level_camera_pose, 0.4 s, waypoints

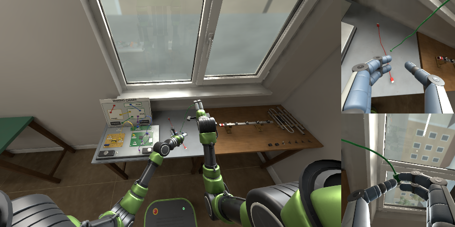R 170 505 542, -7 -1 100, -25 -97 -3, 3, tips 0 -11 129, 12 10 130, -12 9 130. L 67 716 443, 23 64 74, 93 -37 3, 28, tips 0 23 145, 12 -22 147, -12 -22 147. Base. Camera 1668, 0 74 67, 100 0 0
R543626386493499600475403497003t500500500i500500500m500500500 L517679361523564574593463503028t500500500i500500500m500500500 B500500500

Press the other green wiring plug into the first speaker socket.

R542617386493500600475403498000t500504499i500493495m500493495 L529702363525562574592462500028t500499499
